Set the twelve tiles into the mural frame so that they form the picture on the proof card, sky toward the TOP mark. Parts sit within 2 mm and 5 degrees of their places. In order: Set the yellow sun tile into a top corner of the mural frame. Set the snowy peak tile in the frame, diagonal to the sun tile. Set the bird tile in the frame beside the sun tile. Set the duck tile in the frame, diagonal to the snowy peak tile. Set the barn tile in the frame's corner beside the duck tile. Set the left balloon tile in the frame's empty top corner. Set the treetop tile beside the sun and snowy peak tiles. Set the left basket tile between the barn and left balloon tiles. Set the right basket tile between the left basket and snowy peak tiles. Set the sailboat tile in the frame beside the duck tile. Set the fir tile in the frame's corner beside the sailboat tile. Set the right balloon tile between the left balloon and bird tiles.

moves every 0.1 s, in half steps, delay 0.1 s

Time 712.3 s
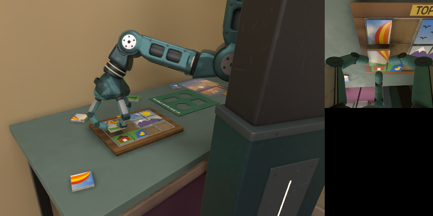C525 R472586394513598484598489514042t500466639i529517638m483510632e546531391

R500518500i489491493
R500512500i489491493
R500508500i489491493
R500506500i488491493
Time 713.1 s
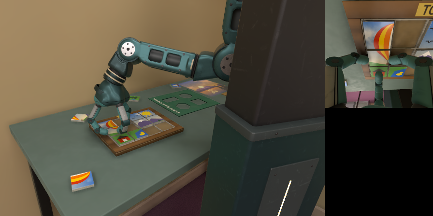C525 R472589394513598484598489514042t500466639i529517638m483510632e546531391

R500496500t500503499i497497499
R500490500t500499501i500500501
R500484500t500498502i501501502m499501500
R498478502500498500500t500498502i502501503m498501500
R482468511500488500500t500496505i504502506m492505503
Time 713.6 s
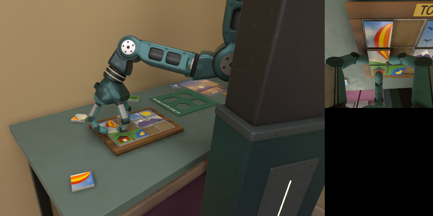C525 R472587394513598484598489514043t500465640i530517640m483510632e546531391

R465460524500478500500t500499502i502501503m488507509
R447458537500470500500i501500500m489506509
R439466544500466498500m492504506
R439480546500462498500m496502503
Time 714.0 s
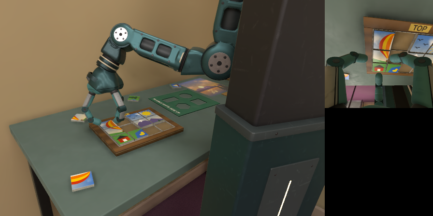C525 R464579400515598487595489530055t500463642i532518643m471516640e532530395

R443490547498462500500
R443496547498464500500
R443498547500464500500
R445502545500462500500
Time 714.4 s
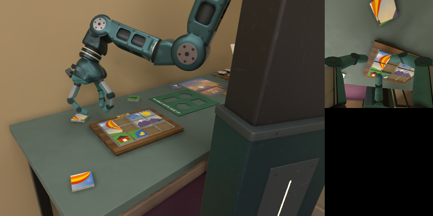C525 R452577409519598491584489554057t500463642i532518642m469518642e515525402

R448506544500462502500
R450516544500464502500
R456526543500464502500
R465530535500470502500
